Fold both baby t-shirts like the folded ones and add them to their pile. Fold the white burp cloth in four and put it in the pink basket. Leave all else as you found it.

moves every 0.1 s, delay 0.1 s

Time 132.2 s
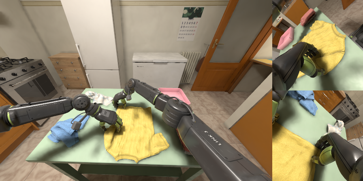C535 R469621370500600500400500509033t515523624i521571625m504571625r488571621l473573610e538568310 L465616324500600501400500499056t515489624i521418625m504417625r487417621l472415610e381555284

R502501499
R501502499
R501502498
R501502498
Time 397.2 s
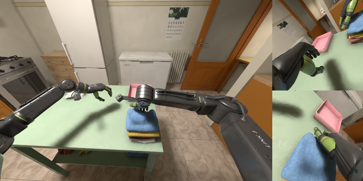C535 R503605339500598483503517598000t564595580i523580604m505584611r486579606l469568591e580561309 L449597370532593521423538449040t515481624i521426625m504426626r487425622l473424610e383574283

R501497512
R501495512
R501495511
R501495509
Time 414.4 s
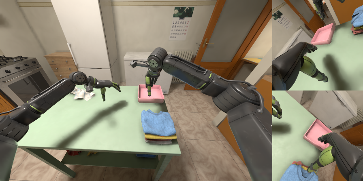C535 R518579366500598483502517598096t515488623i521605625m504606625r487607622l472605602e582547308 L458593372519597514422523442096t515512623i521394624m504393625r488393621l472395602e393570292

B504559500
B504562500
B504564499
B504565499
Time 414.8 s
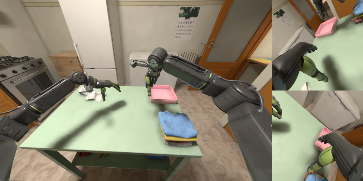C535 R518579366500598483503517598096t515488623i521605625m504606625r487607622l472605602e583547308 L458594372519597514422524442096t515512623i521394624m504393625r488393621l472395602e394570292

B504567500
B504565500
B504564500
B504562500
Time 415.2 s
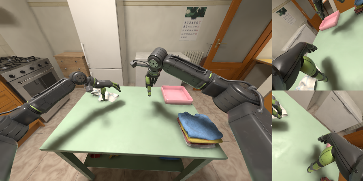C535 R518579366500598483503517598096t515488623i521605625m504606625r487607622l472605602e584547308 L458594372519597514422524443096t515512623i521394624m504393625r488393621l472395602e394570292

B503559500
B503554500
L502498498 B503549500
B503545500
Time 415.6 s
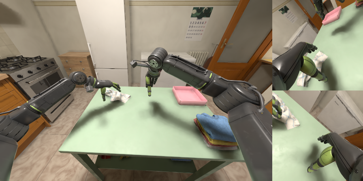C535 R518579366500598483503517598096t515488623i521605625m504606625r487607622l472605602e584547308 L458594372519597514422524442096t515512623i521394624m504393625r488393621l472395602e394570292

B503539499
B502533500
B502526500
B501519500
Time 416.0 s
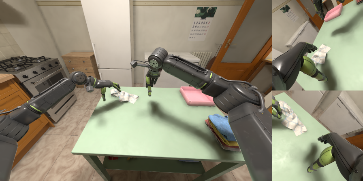C536 R518579366500598482503518598096t515488623i521605625m504606625r487607622l472605602e583547308 L459594372519597514422524442096t515512623i521394624m504393625r488393621l472395602e393570292

B501511500
hold
hold
hold
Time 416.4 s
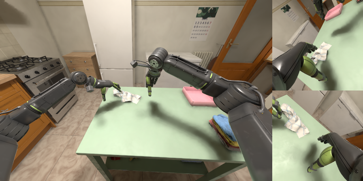C535 R518579366500598483503517598096t515488623i521605625m504606625r487607622l472605602e581547308 L459593372519597514422524443096t515512623i521394624m504393625r488393621l472395602e391570292

hold
hold
R500499499 L500499499
hold
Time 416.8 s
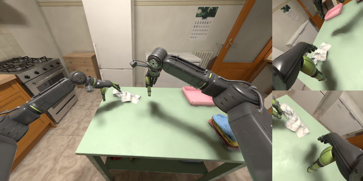C535 R518579366500598483503517598096t515488623i521605625m504606625r487607622l472605602e580547308 L458593372519597514422524443096t515512623i521394624m504393625r488393621l472395602e390570292

hold
hold
hold
hold
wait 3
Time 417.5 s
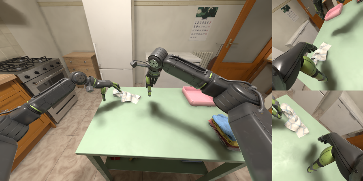C535 R518579366500598483503517598096t515488623i521605625m504606625r487607622l472605602e580547308 L458593372519597514422524443096t515512623i521394624m504393625r488393621l472395602e390570292

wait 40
R498502501501499500500t500504501i500496501m500496500r500495500l500497502 L501499501t500492501i500506501m500505500r500506500l500503502
R494505503502498500500t500512501i500488501m500488500r500488500l500491505 L502499504499499501500t500483501i500516501m500512500r500513500l501509505
R491509506503496501500t500511501 L504500507499498502500i500515501m500512500r500513500
R489511508504495501500t500513500i500493499m500488500r500489500l500491504 L506501509499498502500t500487500i500512500m500512500r500513500l501509504
R489513509504495501500t500512500i500493499m500488500r500489500l500490503 L506503509499498502500t500487500i500512500m500512500r500513500l500509503
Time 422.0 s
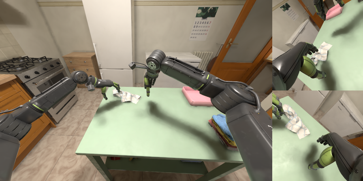C535 R516582367500599485499515599082t515498624i521593626m504596625r487597622l472598606e579549309 L459594374518598513422522441077t515498624i521408625m504403625r488404621l472403606e392570294

R489514508504495501500t500512500i500490500m500488500r500489500l500490502 L506504509498498502500t500486500i500512500m499512500r500513500l500509502
R489514508504495501500t500513500i500489500m500488500r500489500l500485501 L506505509498497503500t500486500i500512500m499512500r500512500l500514501
R489515508504494500500t500511500i500489500m500488500r500488500l500487500 L506506509499497503500t500489500i500512500m500512500r500512500l500513500
R490515508504494500500t500510500i500489500m500488500r500488500l500488500 L506507508499498502500t500492500i500510500m500512500r500511500l500512500
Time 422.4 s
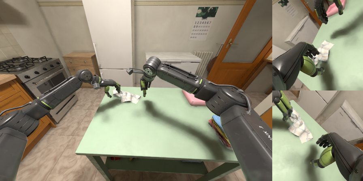C535 R510588372500600490492510599056t515512624i521583626m504582625r487584622l472584609e576553310 L461596379514598511424518438048t515483624i521422625m504418625r488420621l473415609e397569298

R491516507505494501500t500509500i500488500m500493500r500488500l500494500 L506508507498498502500t500499500i500505500m500510500r500505500l500505500
R491516507505495501500t500504500i500494500m500494500r500494500l500496500 L506508507498497502500t500498500i500503500m500505500r500504500l500505500
R492516507505495501500t500503500i500495500r500496500 L507509507499497502500t500498500i500502500m500501500
R492517506504494501500t500502499i500497499m500498499 L507510507499498503500t501486497i500509498m500502499l500503500
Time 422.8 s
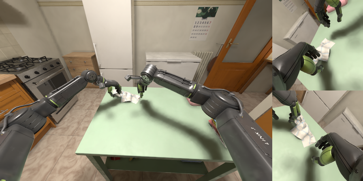C535 R506595376500600497483503598033t515523625i521570626m504571626r487570622l472572609e574557310 L463600382511599508425514435031t515477624i521431625m504430625r488429621l472426609e401569301

R492517506504494501500t501513497i500492498m500496499 L508511506498498503500t500496499i500503499
R493518506504495501500t500504499i500497499m500498499 L507510506498497502500t500502500i500498500m500501500
R494518506505495501500t501510498i500495499m500497499e496509501 L507511506499497502500
R494518506504495501500t499494502i500504501m500502501 L507512505499498502500
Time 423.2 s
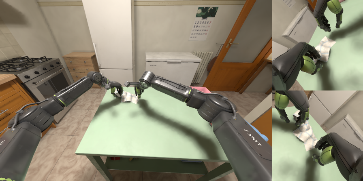C536 R502603379499600502475497597020t516531623i521564624m504567625r487569622l472571609e573563310 L466605385507600506428509432021t516470623i521435624m504432625r488431621l472429609e406570304

R494517505503496501500m500502501 L507513504
R495519505 L508515503
R496519505 L508517503
R497515503 L506514502
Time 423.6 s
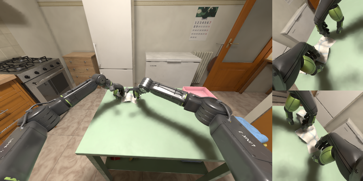C536 R499612382498600507470493595027t515526625i521568625m504568625r487569622l472571609e571567310 L468611388505600505429507430028t515474624i521432625m504431625r488431621l472429609e410572306

R499510501 L504510501
R500504500 L502504500
R500501499
L501499499
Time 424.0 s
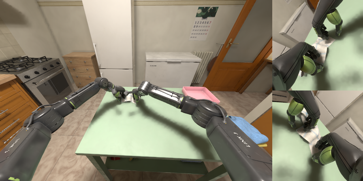C536 R498617383498600507470493595028t515525625i521568625m504568625r487569622l472571609e569569310 L470616389505600505429507430028t515474624i521432625m504431625r488431621l472429609e412574306

hold
hold
R501502499 L502501499
R501505499 L502504499500499500500
R501507499 L502508500
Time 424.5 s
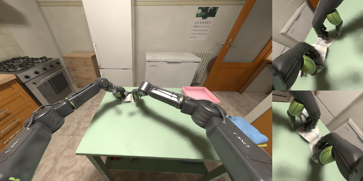C535 R498618383498600507470493595028t515525625i521568625m504568625r487569622l472571609e569570310 L471617389505600505429507430028t515474624i521432625m504431625r488431621l472429609e412575306

R501507499 L503509500
R500507499 L503509500500500501500
R500506499 L502506500
R501504499 L501504500
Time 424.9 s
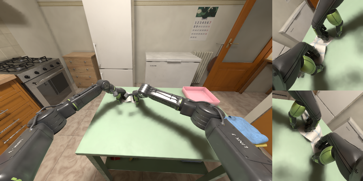C536 R498621383498600507470493595028t515525625i521568625m504568625r487569622l472571609e569572310 L471621389505600505429507430028t515474624i521432625m504431625r488431621l472429609e414577306

R501502499 L501502499
R501502499 L501502499
R501503499
Lt499500501
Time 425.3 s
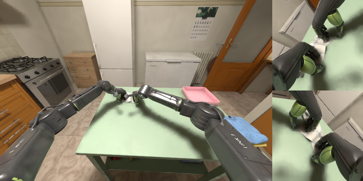C535 R498622384498600507470493595028t515525625i521568625m504568625r487569622l472571609e569573310 L472622390505600505429507430028t515475624i521432625m504431625r488431621l472429609e414577307

hold
L500503499
L500503499
hold
hold
Rt500499500
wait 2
Rt500505500i500496500m500495500r500494500l501495500 L500502499t500494500i500504500m500505500r500505500l500505500
hold
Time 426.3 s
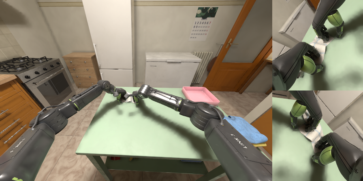C535 R498622384498600507470493595028t515525624i521568625m504568625r487569622l472571609e568573310 L472622390505600505429507430028t515475625i521432625m504431625r488431621l472429609e415577307

Ri500496500m500495500r500494500l500495500 Lm500505500l500505500
Rt500506500i500496500m500495500r500494500l500495500 Lt500493499i500504500m500505500r500505500l500505500
R501502500i500496500m500495500r500494500l500495500 Lt500493499m500505500l500505500
Rt500505500i500496500m500495500r500494500l500495500 Li500504500m500505500r500505500l500505500
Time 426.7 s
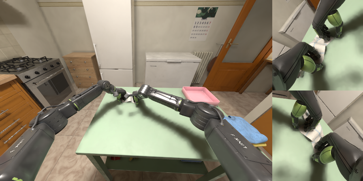C535 R498622384498600507470493595018t515529625i521563625m504562625r487561622l472564609e568573310 L471622390505600505429507430017t515469625i521437625m504438625r488438621l472436609e414577307

Rt500506500i500495500m500495500r500494500l500495500 Lt500495500i500504500m500505500r500505500l500505500
Rt500507499i500495500m500495500r500494500l500495500 Lt500496500i500504500m500505500r500505500l500505500
Rt500507499i500495500m500495500r500495500l500495500 Lt500495500i500504500m500505500r500505500l500505500
Rt500507499i500495500m500495500l500495500 Lt500494500i500504500m500505500r500505500l500505500
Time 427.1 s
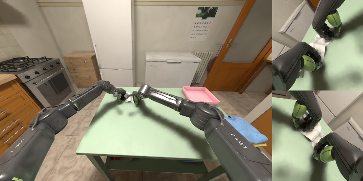C535 R498622384498600507470493595007t515534625i521557625m504555625r487553622l472558609e568573310 L471622390505600505429507430007t515465625i521442625m504444625r488444622l472442609e414577307

Rt500505500i500495500m500496500l500495500 Lt500494500i500504500m500505500r500505500l501505500
Rt500505500i500495500 L501502499t500493499i500505500m500505500r500505500l501505500
R501502499t500505500 Lt500492499i500505500m500505500r500505500l501505500
Rt501506498i500496499m500498499 Li500505500m500504500r500504500
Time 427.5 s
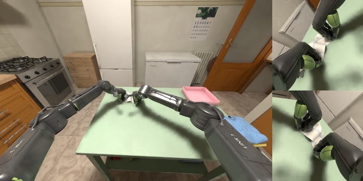C535 R498623384498600507470493595000t515539625i521552626m504551626r487551622l472553609e568573310 L471622390505600505429507430000t515460625i521447625m504450626r488450622l473449609e414577307

Rt502517494i499491496m501496498 Lt500494500i500506499l500502500
Rt503524489i499487494m501494497 Lt501491497m500503498
Rt506539477i498478488m501490494 Lt503475489i499514494m501507496
Ri498477488m501488494r500496500l500496500 L500503499t505459478i498523489m502511493
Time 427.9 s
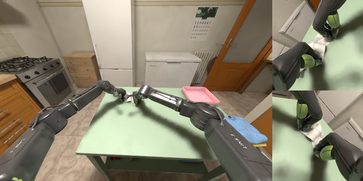C535 R498623384498600507470493595000t514544623i521551625m504549625r487551622l472552609e568573310 L472622390505600505429507430000t515458626i521449626m504453625r488453622l472451609e414577307

R500501499 Lt506456475i497525487m502512493
R500502499t507533479 L500501499
Rl501499500 Lt507462477m502510494
Ri497477489 Li496526487
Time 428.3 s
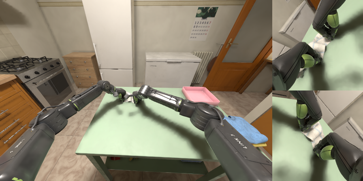C535 R498623384498600507470493595000t513548622i521550625m502547624r487547622l472549609e568573310 L471622390505600505429507430000t514450623i522448626m503454625r488453622l472451609e414577307

hold
Lm501511494
Rt508533480i497477488m503489495
hold
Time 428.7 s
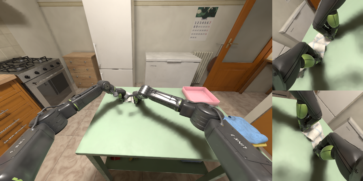C535 R498623384498600507470492595000t513548622i521549625m502547624r487547622l473549609e568573310 L471622390505600505429507430000t514450623i523448626m504454625r488453622l472451609e414577307

Rm503489494
Rt507534479
R500499498 L500498498m502510494
R500495497 L500495497
R501489497m502488494 L500489497
R502484497 L500483497
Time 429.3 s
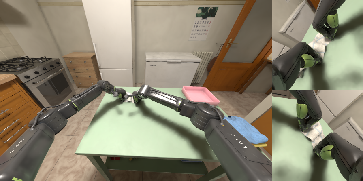C536 R498623383498600507470493595000t513549622i522549625m503547625r487547622l473549609e569573309 L471622389505600505429507430000t514450623i522449626m503454625r488453622l472451609e414577306

R502485497m502488493 L499484498
R501489498 L499488498
R501493499t501495502i499501500m500503500r500504500l500504500 L500493498t501507501i499501499m501495500r500496500l500496500
Rt501494501i500502500m499504500 Lt500508501i499500500m500495501
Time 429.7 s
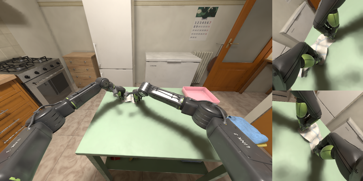C535 R499617383498600507470493595000t513548622i522549625m504547625r487547622l473549609e570570310 L471616389505600505429507430000t514449623i522449626m503455625r488453622l472451609e413575306

Rt500494501 Li500501500r500497500
Rt500504497i500494498m499500499 Lt499501499i500505499m500497502
Rt500503498i500495499m499500500 Lt499502500i500504499
R501498499t500500499i500498500m500500501 Lt499503499m499496501
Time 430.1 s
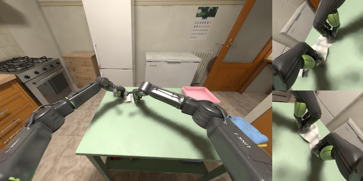C536 R499617383498600507470493595000t514545623i522552626m503550625r487551622l473553609e570570310 L471616389505600505429507430000t515454623i523446627m504453624r488449622l472447609e412574306

Rt500493501i501503501m500505501r500505500l499505501 L501498499t499508501i500498501m499491502r500495501l499495501
R502497499t500483502i500513502m499514502r500515501l498512501 Lt499518501i500488501m498480504r500486501l498488501
R503497498499500500500t500477502i501521502m499521502r500519501l499517500 L501497500t499523501i500482501m499481502r500482500l500484500
R503496497i500518500m501514500r501512499l501515499 L501496500499500501500t500518500i500482500m500484500r500487499
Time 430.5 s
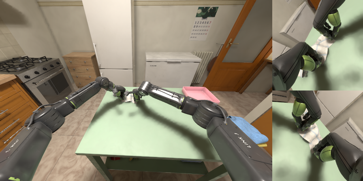C536 R499616383498600507470493595001t513540623i523555627m503555626r487556622l472557610e570570310 L471615389505600505429507430001t514461623i523445627m503444626r488444622l471443610e413574306

R503496497t501490500i499508498m502510499r500508499 L501496500i499489498m501492498r500491499l501493499
R504497497i499508498r500504499l501505500 L501497500499500501500i499495498l501494499
R504497497499500499500i499503498m500502499 L501498500t501501501
R503497497m500500499 L501497500499500501500
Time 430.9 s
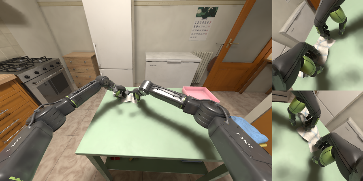C536 R500615382498600506470494595034t514522624i522570627m504571626r487571622l472572609e571569310 L471614389504600503429505430035t514479623i522429626m503429626r488429621l472430609e414573307

R503496498t501500501i499498499 Lt501499501i499500499m501500500
R504497498499501500500 L501498500
R504497497 L502498500500500501500
R504497497499500500500 L502497500499500501500
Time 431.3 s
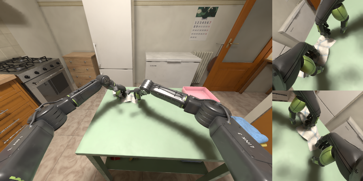C536 R501614381499600504470495595035t515522624i521571626m504571625r487572622l472574610e572569310 L471614390503600502429504430035t515478624i521428625m504429625r488428621l473427609e415573308

R504497497 L501498500
R504497497
R504497496 L501499500
R504497497499500500500 L502499500
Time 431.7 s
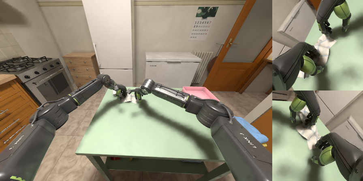C536 R503614380499600503470496595035t515522625i521571626m504571625r487572622l472574610e574568309 L472614390502600501429502429034t515478624i521428625m504429625r488428621l473427609e416572308

R504498497
R504498497 L502499500500500501500
R504498497
R504498497 L502500499
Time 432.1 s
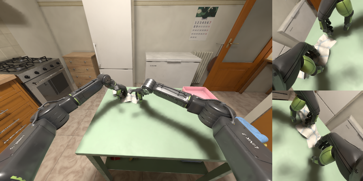C536 R504613379499600502470497595035t515522625i521571626m504571625r487572622l472574610e575568309 L472614391502600501429502429034t515478624i521428625m504429625r488428621l473427609e417572309

R504498497 L501501499
R503498496499500499500 L502501500
R503498497
R502499498
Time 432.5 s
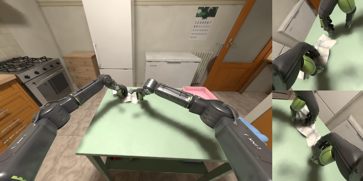C536 R506613378499600502470498595035t515522625i521571626m504571625r487572622l472574610e577568308 L473615391501600501429502430034t515478624i521428625m504429625r488428621l473427609e418572309

L500499499
R501499498
hold
hold
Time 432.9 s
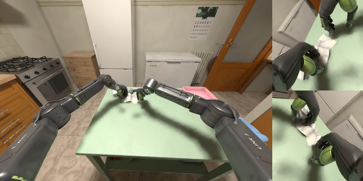C536 R506613378500600502470498595035t515522625i521571626m504571625r487572622l472574610e577568308 L473615391501600501429502430034t515478624i521428625m504429625r488428621l473427609e418572309

hold
L501502499
L501505500
L502508501
L502509501
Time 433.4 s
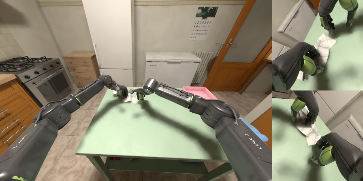C536 R506613378500600501470499595035t515522625i521571626m504571625r487572622l472574610e577568308 L473616391501600501429502430034t515478624i521428625m504429625r488428621l473427609e418573309

L503509501
L503509501
L502508500
L501507500
